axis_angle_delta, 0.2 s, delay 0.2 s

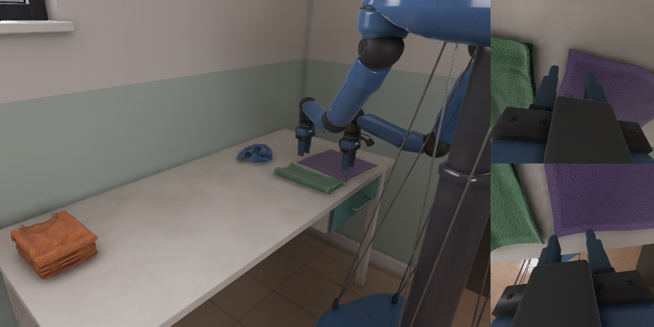R 411 -5 864, 0 -1 -100, 46 -89 1, 40. L 618 91 863, 0 0 -100, 46 -89 0, 41. Base. Camera -728 957 1484, 84 -36 -40, -38 -92 2

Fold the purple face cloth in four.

right position: 0.3 -0.5 -0.2; rotation: 0.89 0.45 -0.06 0.5
left position: 0.3 -0.6 -0.1; rotation: 0.93 0.37 -0.09 0.4
base: 0.1 -0.2 -0.1
